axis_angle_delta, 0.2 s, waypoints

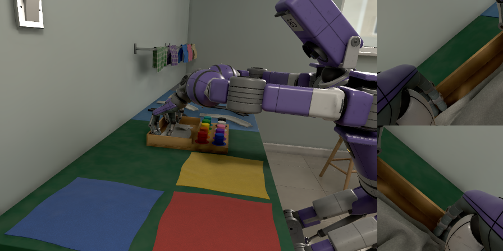R 689 -230 37, 0 0 -100, 99 13 0, 23, tips 15 28 125, 21 66 125, 4 65 125, -12 66 121. L 688 -46 38, 0 0 -100, -99 13 0, 23, tips 15 -28 124, 21 -66 126, 4 -66 125, -13 -66 122. Base. Camera 460 949 385, 13 -95 -29, -99 -15 6

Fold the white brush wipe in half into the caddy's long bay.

right position: 0.3 0.0 1.2; gripper: 2.3; thumb: 0.0 0.0 0.0; index: 0.0 -0.1 0.1; middle: 0.0 0.1 0.1; ring: 0.0 0.0 0.0
left position: 0.4 0.0 1.1; gripper: 2.3; thumb: 0.0 0.0 0.0; index: 0.0 0.1 0.0; middle: -0.1 -0.1 0.0; ring: 0.0 0.0 -0.1
base: 0.0 0.0 0.0
